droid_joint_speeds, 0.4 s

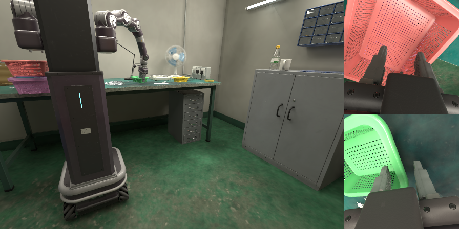R joints 47 71 12 71 37 23 -6, 437 -511 782, 26 7 -96, -93 -26 -27, 43. L joints 12 26 -13 145 0 21 -1, 326 244 1014, -1 0 -100, 19 -98 0, 50. Torso joints 767. Base. Camera -1108 -65 963, 84 -43 -32, -45 -89 2

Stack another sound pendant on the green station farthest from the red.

[0.02, -0.12, 0.02, 0.09, 0.00, 0.01, -0.01, 0.55, 0.00, 0.00, 0.00, 0.00, 0.00, 0.00, 0.00, 0.46, 0.000, 0.000, 0.000, 0.000]
